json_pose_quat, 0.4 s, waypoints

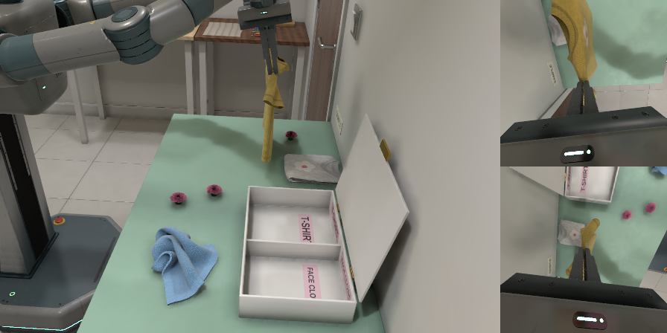R 789 -114 329, 20 0 -98, -98 -1 -20, 4. L 787 118 328, 21 0 -98, -98 0 -21, 4. Base. Camera 762 -1222 723, -2 84 -54, 100 4 4
{"right": {"position": [0.789, -0.114, 0.329], "rotation": [0.072, -0.706, 0.701, -0.072], "gripper": 0.004}, "left": {"position": [0.787, 0.118, 0.328], "rotation": [0.075, -0.702, 0.704, -0.074], "gripper": 0.004}, "base": [0.000, 0.000, 0.000]}

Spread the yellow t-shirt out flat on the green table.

{"right": {"position": [0.789, -0.114, 0.328], "gripper": 0.005}, "left": {"position": [0.787, 0.119, 0.328], "rotation": [0.076, -0.702, 0.704, -0.074], "gripper": 0.006}}
